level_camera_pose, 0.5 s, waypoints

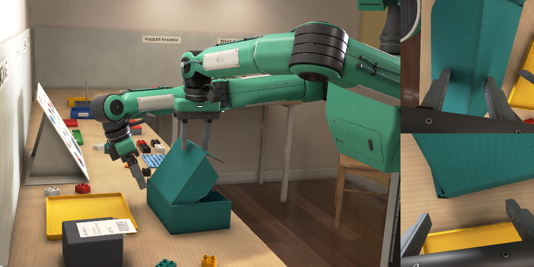R -148 407 1299, 39 92 11, 29 -1 -96, 100. L -1 302 1266, -1 100 1, -96 0 -29, 46. Base. Camera 495, 1 21 98, 100 -4 0
R463602575539592511529499404100 L500576566499600501404500471046 B500500500

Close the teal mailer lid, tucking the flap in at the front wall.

R471608568540591512529500404100 L503586567485599496406484471046
